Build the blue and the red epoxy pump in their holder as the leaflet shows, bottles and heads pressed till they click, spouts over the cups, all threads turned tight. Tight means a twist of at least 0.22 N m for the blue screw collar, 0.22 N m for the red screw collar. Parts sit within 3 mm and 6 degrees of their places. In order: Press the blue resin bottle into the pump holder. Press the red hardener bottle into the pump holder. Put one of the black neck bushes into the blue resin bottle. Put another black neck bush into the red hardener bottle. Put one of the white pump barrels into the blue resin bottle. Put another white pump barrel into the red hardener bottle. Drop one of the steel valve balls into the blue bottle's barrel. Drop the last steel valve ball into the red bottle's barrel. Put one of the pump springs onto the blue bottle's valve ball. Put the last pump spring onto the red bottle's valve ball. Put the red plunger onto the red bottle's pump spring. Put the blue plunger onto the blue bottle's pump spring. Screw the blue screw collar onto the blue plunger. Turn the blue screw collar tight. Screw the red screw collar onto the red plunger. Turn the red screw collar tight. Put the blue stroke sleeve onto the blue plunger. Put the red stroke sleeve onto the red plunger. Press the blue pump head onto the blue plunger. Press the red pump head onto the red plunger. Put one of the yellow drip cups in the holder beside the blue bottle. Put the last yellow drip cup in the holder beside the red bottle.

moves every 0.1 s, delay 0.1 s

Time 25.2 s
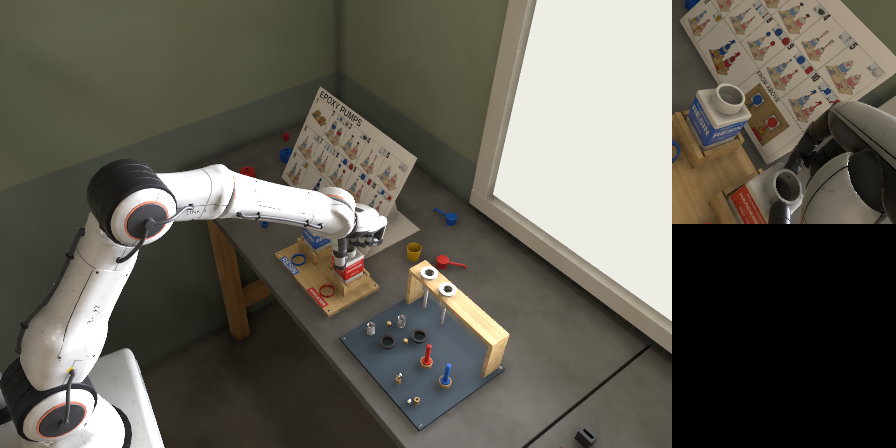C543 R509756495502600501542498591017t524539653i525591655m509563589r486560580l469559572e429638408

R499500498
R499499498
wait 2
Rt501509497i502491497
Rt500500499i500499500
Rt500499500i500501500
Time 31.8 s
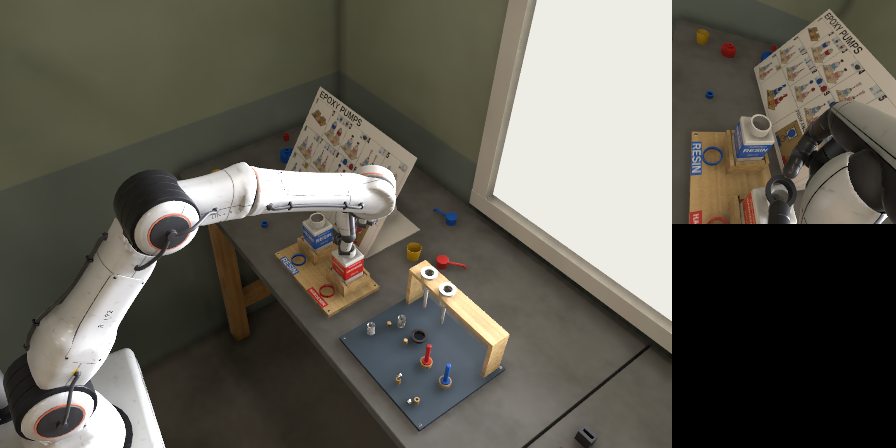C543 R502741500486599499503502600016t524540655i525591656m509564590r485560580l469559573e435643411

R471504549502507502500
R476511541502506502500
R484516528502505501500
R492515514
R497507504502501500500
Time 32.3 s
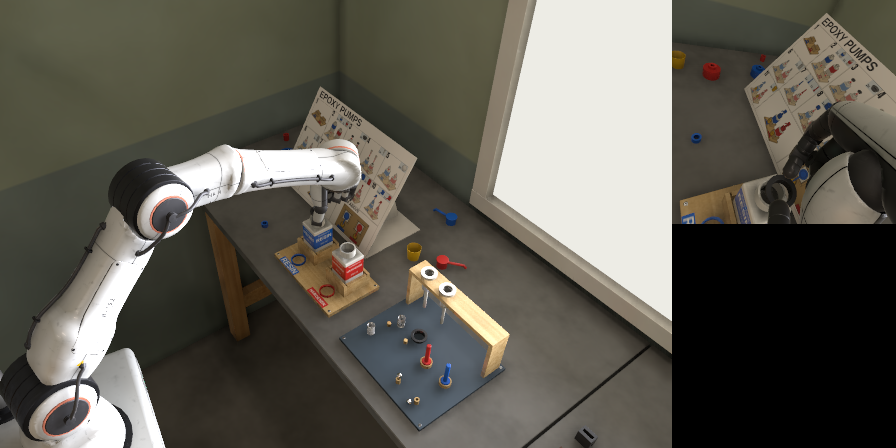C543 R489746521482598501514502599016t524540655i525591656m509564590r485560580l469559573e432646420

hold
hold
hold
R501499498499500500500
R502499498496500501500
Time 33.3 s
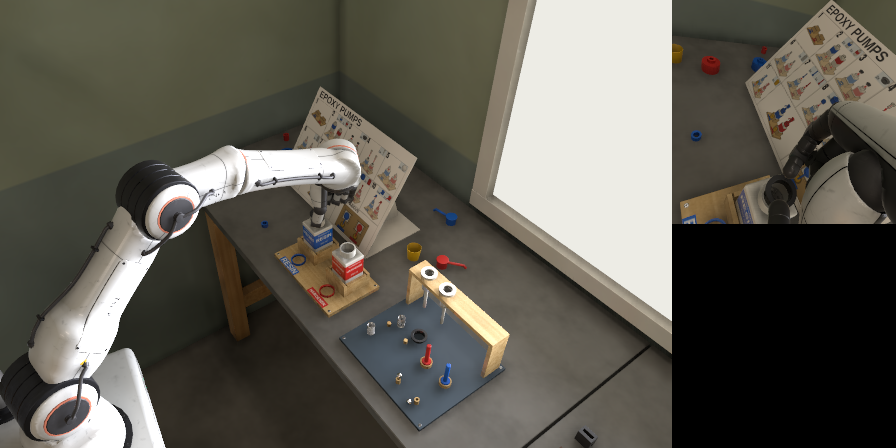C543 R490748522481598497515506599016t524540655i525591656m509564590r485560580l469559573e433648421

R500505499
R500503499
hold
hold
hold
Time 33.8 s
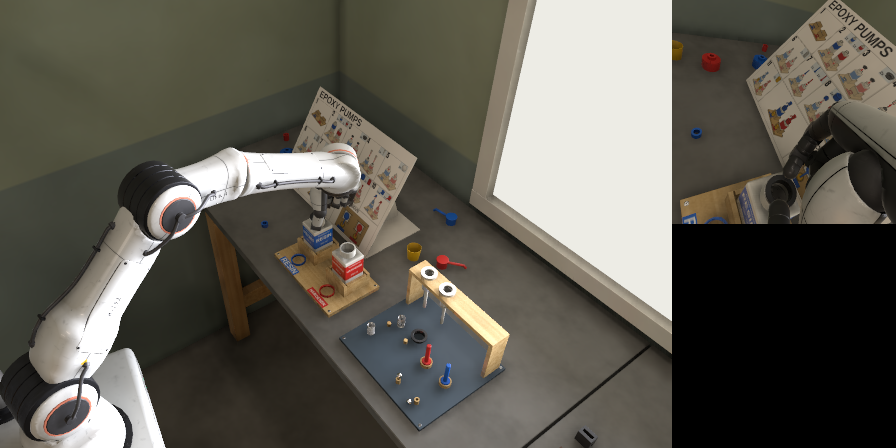C543 R490751522481598497515506599016t524540655i525591656m509564590r485560580l469559573e434649422

Rt500503499i500497499
Rt501500500i500499500
Rt500499500i500501500
Rt500498500i500502500
Rt499497500i500503500
Rt499493500i499508500m500498506r500498505l501498505
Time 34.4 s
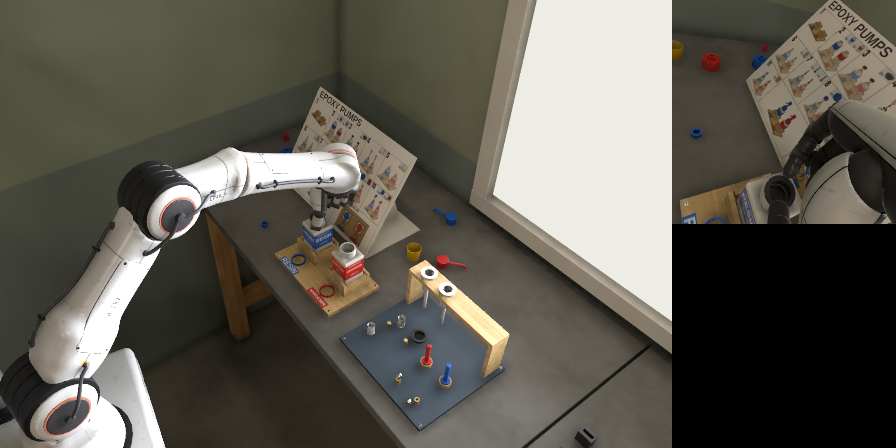C543 R490751522481598497515506599018t524539655i524592656m509564590r485560580l469559573e433649422

Rt499493500i499508500m500499508l500499505
Rm500500508r501496506l501496506
Rm500500509r500499508l501497505
Rm500499507l501498504
Rm500499506
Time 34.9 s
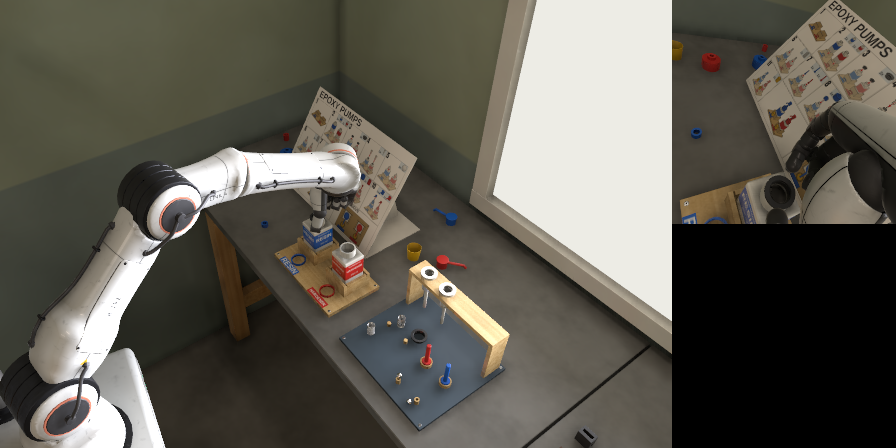C543 R490751522481598497515506599029t523532655i523601657m509562603r486557591l470555581e434649422

Rr500500503l501500502
R501491495500504500500r500500502l501500502
R503477488501510501500
R505467477501519501500l500501502
R508467467501529502500l500501501
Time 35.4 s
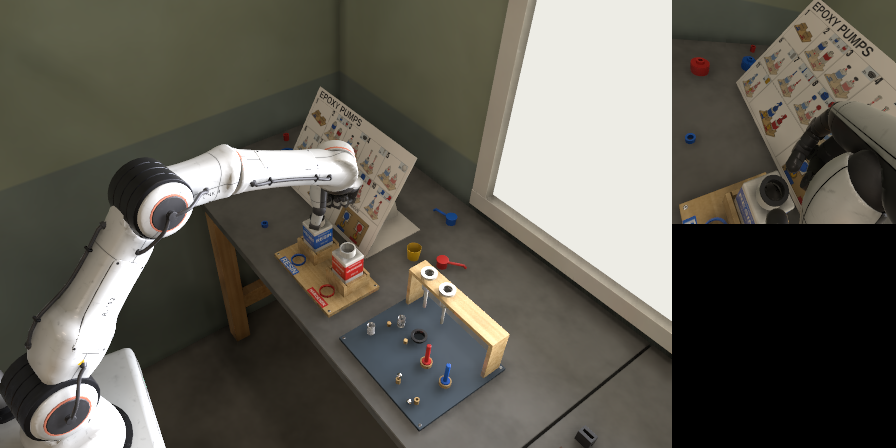C543 R491743517480598501531505595029t523531655i523601657m509562605r486557594l470555584e429642416

R509473463502533502500
R508478464502532502500
R507482468501529502500
R507484471500526501500
R506486474500523500500
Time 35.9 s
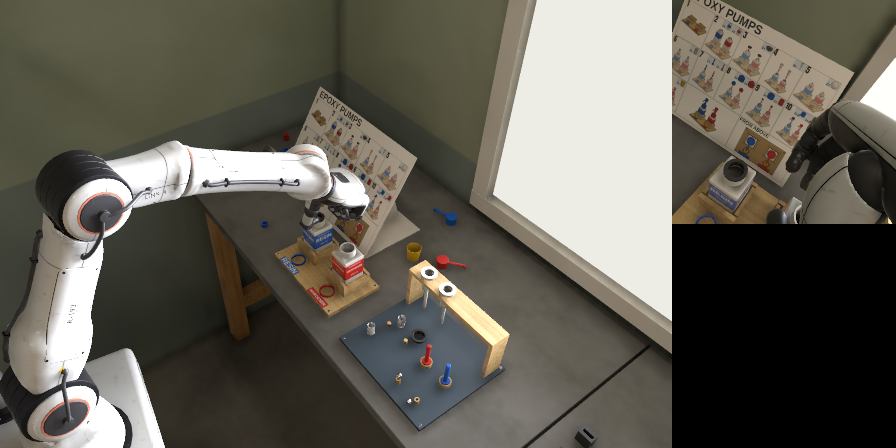C543 R496731500481597518578504563029t523531655i523601657m509562605r486557594l470555585e414628400

R505488476500521500500
R505490477500520500500
R505491479500520500500
R505493480500519500500
R506494480500519500500
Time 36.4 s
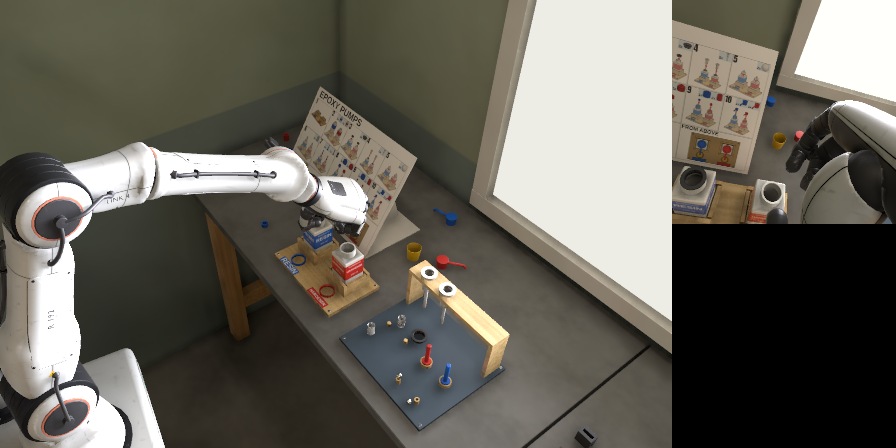C543 R499726490488596526595503532029t523531655i523601657m509562605r486557594l470555585e407625394

R507496480500520500500
R507497481500521500500
R509499480501523499500
R511502478501525499500
R514506476501529499500
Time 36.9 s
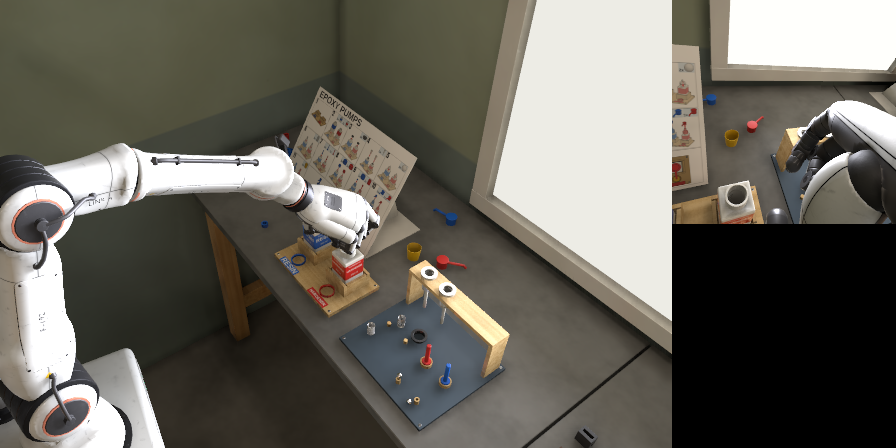C543 R504725478501595532599503487029t523531655i523601657m509562605r486557594l470555585e402623391

R517510475501533498500
R521515476501535498500
R524521477501537498500
R527529479501537498500
R529536482500537497500
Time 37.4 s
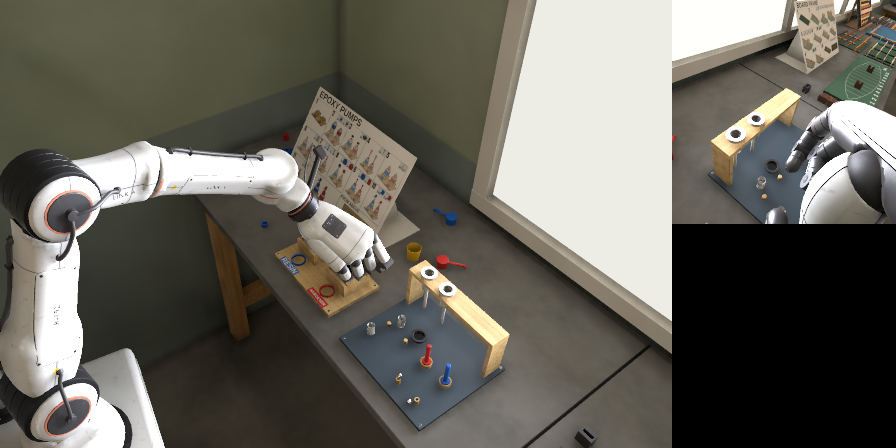C543 R517734466524593528571502430029t523531655i523601657m509562605r486557594l470555585e411628401

R531540484500537497500
R530541486500535497500
R529541487499533497500
R528539488499530497500
R527536489499527497500
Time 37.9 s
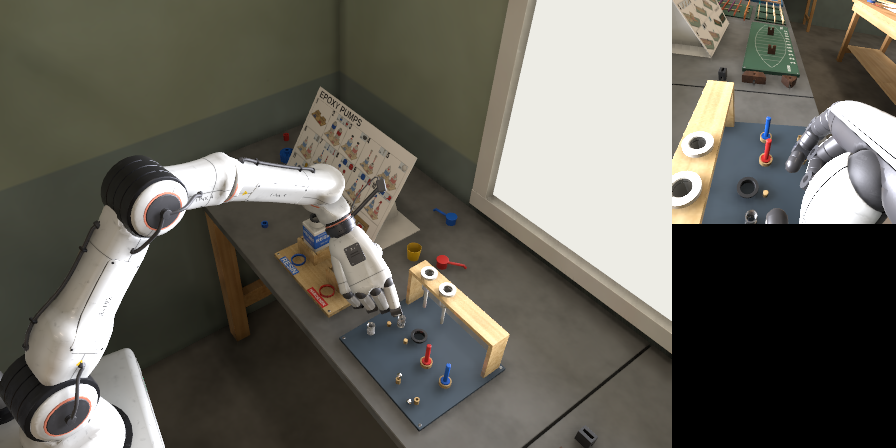C543 R534756457540591506514500401029t523531655i523601657m509562605r486557594l470556585e434650422

R524533490500524497500
R522531491500521497500
R516523493500514498500
R507511496500506499500
hold
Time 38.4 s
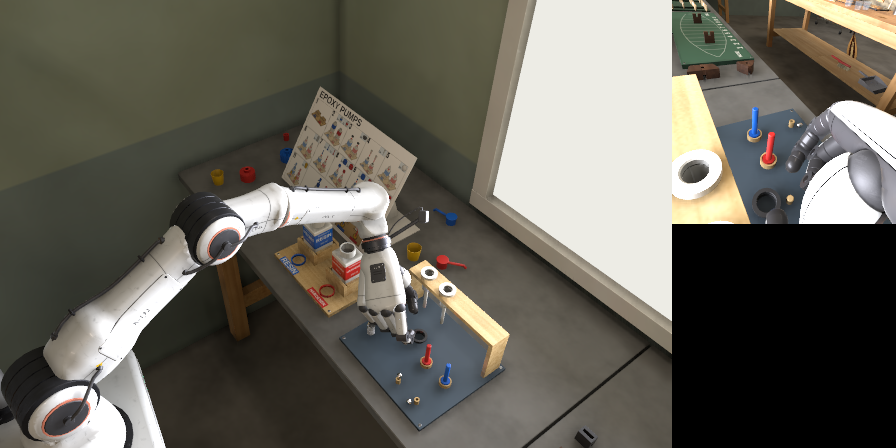C543 R545770453543590491481499402029t523531655i523601657m509562605r486557594l470556585e448672429

hold
hold
R503508499
R506516498500499500500
R507519498
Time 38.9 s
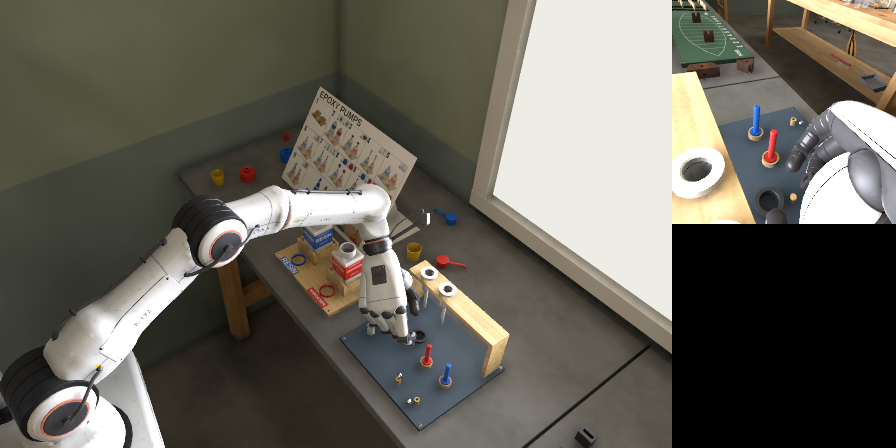C543 R545772453543590491482499402029t523531655i523601657m509562605r486557594l470556585e448673430

R505515498
R504512498
R503510498
R502505499
hold
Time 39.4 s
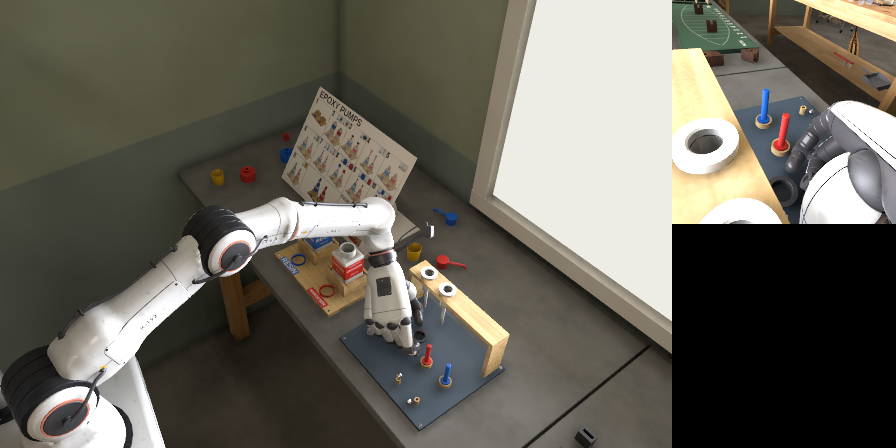C543 R548780452543590491482499402029t523531655i523601657m509562605r486557594l470556585e451680431

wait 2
Rt500503500i500497500
Rt500505500i500495500
Rt501506500
Rt501506500i501495500
Ri501495500
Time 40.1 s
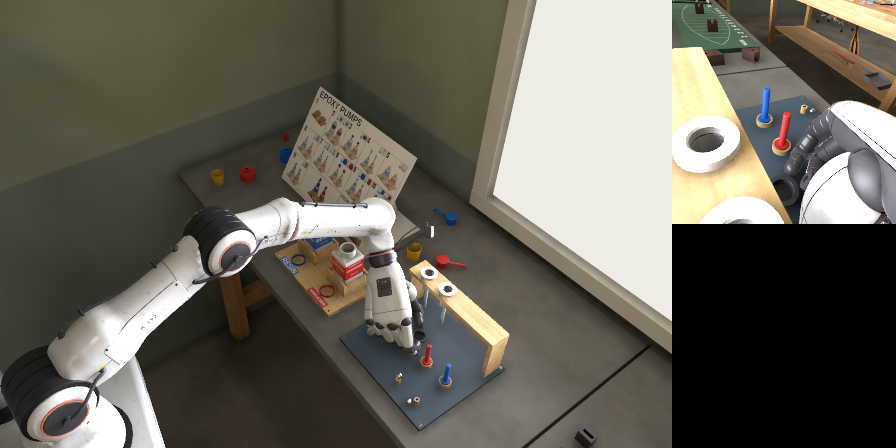C543 R548780452543590492482499402020t524537655i524596657m509562605r486557594l470556585e451680431

Ri500495500
Rt500502500i500495500
Rt500499499i500499499
Rt500501498i501497498m500500497r500500497l501500498
Rm500499495r500500496l501500496
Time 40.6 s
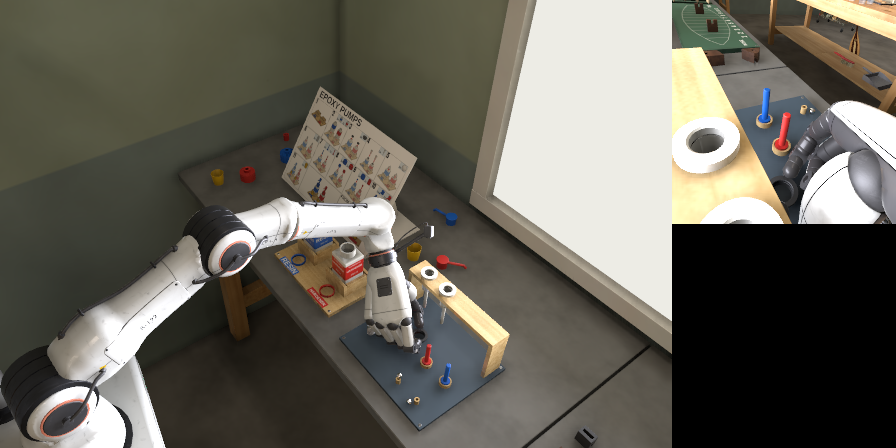C543 R548779452543590492482499402017t524539654i525592656m509562605r486557593l470556584e451679431

R499497499t500504499i500496499r500500496
R494485500m500500495r500500496l501501496
R487470502500498500500t500504499m500500496r500501496
R477458505501493501500t501505499i501495499m500500496r500501496l500501497
R469455508500488501500t501506498m500500496r500501496l500501497
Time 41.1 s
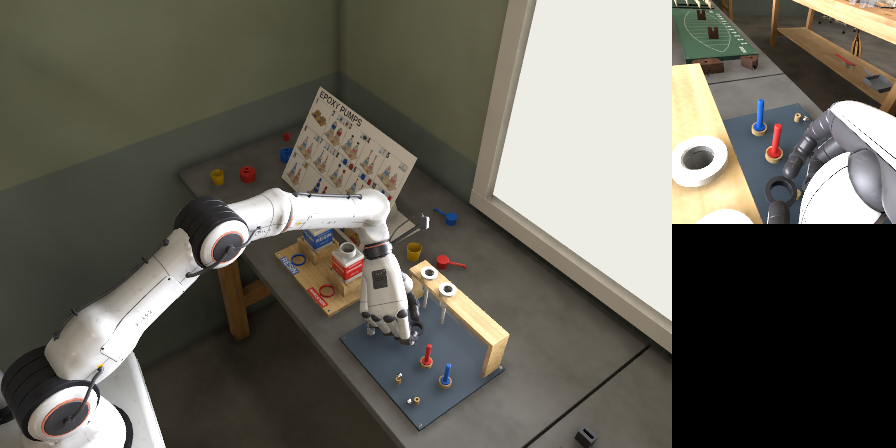C543 R544771453543590493485500401016t524539654i524591656m509561598r486557587l470557579e448673430

R464458512500482501500i501494498m500500496r500501496l500501497
R462464515500478502500t501507498i501493497m500500496r500501496l500501497
R463469521499474502500m500501496l500501497
R464472530499469502500r499501497
R467477538499467502500
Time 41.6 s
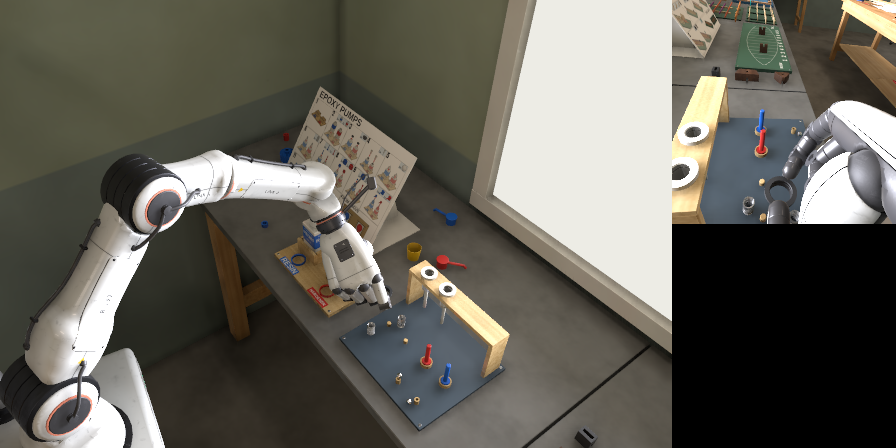C543 R525751464540591511527500404016t524539655i524591657m509562591r486559582l469558574e428645422

R472481543499467502500m500502498r499502498l500501499
R476486546499468502500
R479490547499468502500
R484498538500474502500
R489506525501482501500
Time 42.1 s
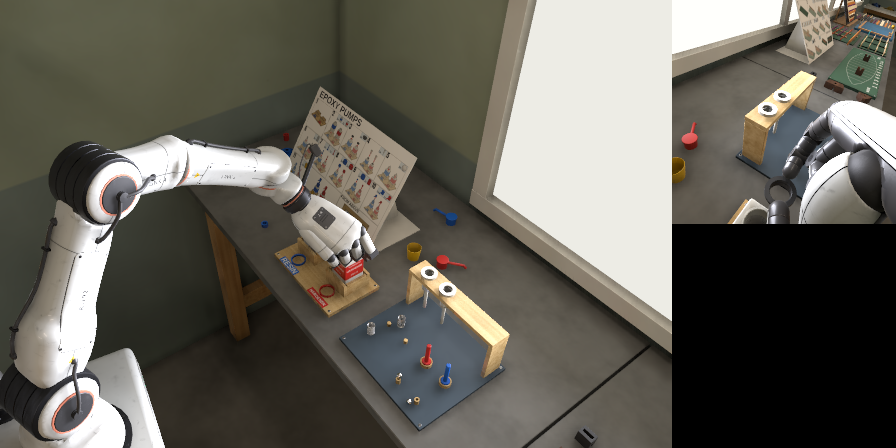C543 R509744491523593529580499439017t524539655i524591657m509564589r485560580l469559573e415635416

R494508512501490500500
hold
Rr500501499
Rt500505498i501496498
R500499499t500503499m500499502r500500501l501499501
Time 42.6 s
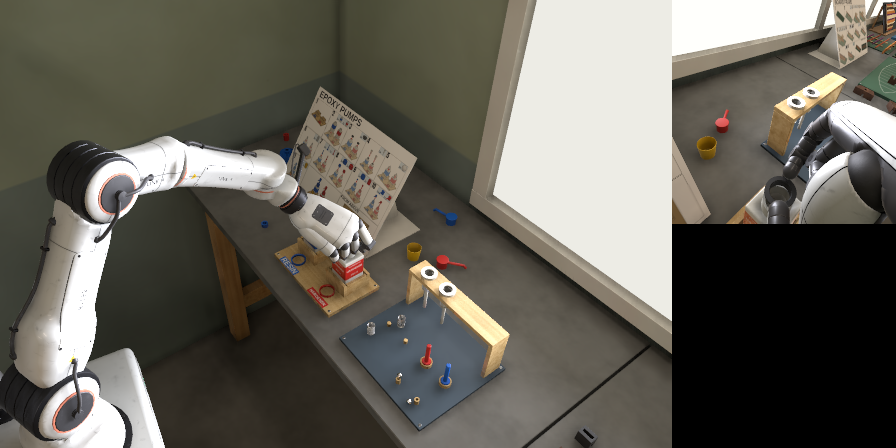C543 R508747495520593531585499447017t524539655i525591657m509564589r486561580l469559573e414635416

Rm500499504r500499503l501499502
Ri500497499m500499504l501499503
R499501499499500500500m500499503r500499503
R499503499
R499504499
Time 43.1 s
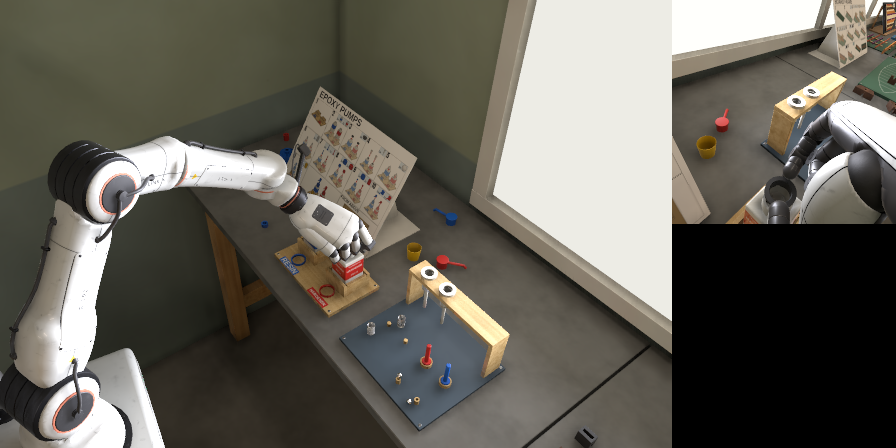C543 R508748495520593530585499447016t524539655i524591657m509562594r486559584l469558576e415635417

R500504498
R500505498
R500504498
hold
hold
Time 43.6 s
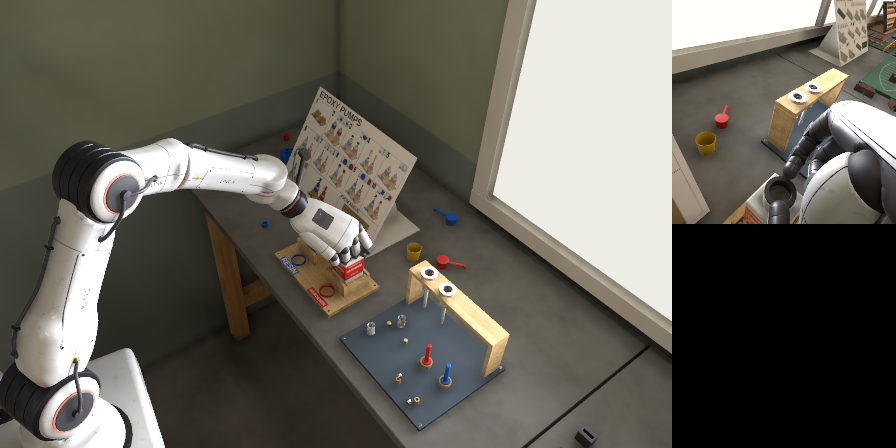C543 R508750495520593530585499447016t524539655i524591657m509562594r486559584l469558576e415636417

Rm500500501l501499501
R499499499t500501500i500499500
Rt500499500i500501500m500500499l500501500
Rm500500499l500501499
Rt500498500i500502500
Rt499494500i499507500m500499505r500500503l501498503
Rt499494500i499509500m500499508r500501505l501498505
